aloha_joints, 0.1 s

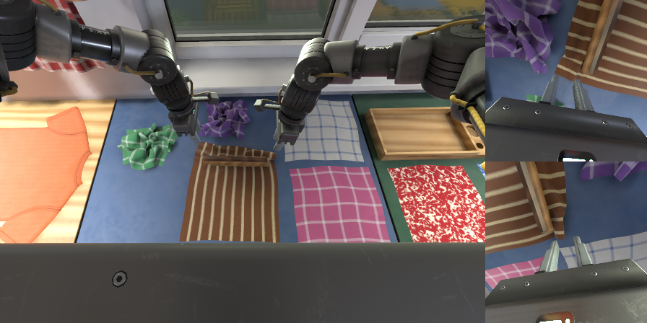R joints 81 18 -107 90 -62 -6 73, 514 -108 854, 1 14 -99, 100 -4 0, 30. L joints 92 17 -125 90 -48 4 71, 535 140 862, 0 -14 -99, -100 3 0, 29. Torso joints 798. Base. Head 0 62. Camera 115 1 1475, 47 0 -88, 0 -100 0
[1.600, 0.303, -2.185, 1.568, -0.833, 0.074, 1.240, 0.26, 1.422, 0.320, -1.874, 1.577, -1.087, -0.104, 1.272, 0.27, 0.798, 0.000, 0.000, 0.000, -0.002, 1.081]

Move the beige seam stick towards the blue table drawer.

[1.595, 0.237, -2.162, 1.586, -0.875, 0.042, 1.318, 0.32, 1.413, 0.352, -1.868, 1.608, -1.062, -0.121, 1.262, 0.27, 0.798, 0.000, 0.000, 0.000, -0.004, 1.082]
